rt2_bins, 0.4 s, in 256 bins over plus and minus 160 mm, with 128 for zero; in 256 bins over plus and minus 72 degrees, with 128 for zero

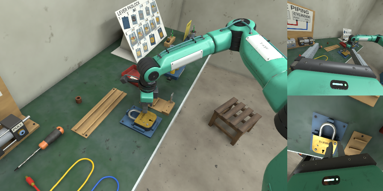R 480 -443 49, -1 0 -100, 20 -98 0, 16. L 506 68 316, 42 -90 -7, -89 -43 15, 110. Base. Camera 410 115 675, 10 -71 -70, -98 -21 7

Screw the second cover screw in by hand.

0 128 128 128 128 128 129 255 128 128 128 128 128 128 0 128 128 128
